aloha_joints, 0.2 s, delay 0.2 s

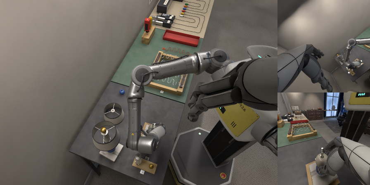R joints 89 27 -110 83 -63 97 68, 452 -135 890, 8 -53 -84, -99 -14 0, 44, tips 13 20 134, 26 79 135, 7 80 135, -12 46 60. L joints 143 56 -62 51 119 -114 6, 485 204 1665, 0 1 -100, -70 71 0, 104, tips 9 10 133, 25 -112 135, 6 -113 135, -11 -113 131. Torso joints 731. Base. Camera 666 278 1915, -17 -55 -82, -95 32 -1
[2.492, 0.974, -1.079, 0.885, 2.070, -1.990, 0.101, 1.00, 0.009, 0.010, 0.133, 0.025, -0.112, 0.135, 0.006, -0.113, 0.135, -0.011, -0.113, 0.131, 1.552, 0.467, -1.927, 1.455, -1.099, 1.692, 1.192, 0.42, 0.013, 0.020, 0.134, 0.026, 0.079, 0.135, 0.007, 0.080, 0.135, -0.012, 0.046, 0.060, 0.731, 0.000, 0.000, 0.000]

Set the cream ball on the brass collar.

[2.491, 0.973, -1.079, 0.884, 2.070, -1.990, 0.100, 1.00, 0.009, 0.010, 0.133, 0.025, -0.112, 0.135, 0.006, -0.113, 0.135, -0.011, -0.113, 0.131, 1.542, 0.461, -1.931, 1.447, -1.108, 1.683, 1.187, 0.28, 0.017, 0.042, 0.130, 0.025, 0.069, 0.133, 0.007, 0.069, 0.132, -0.012, 0.046, 0.060, 0.731, 0.000, 0.000, 0.000]
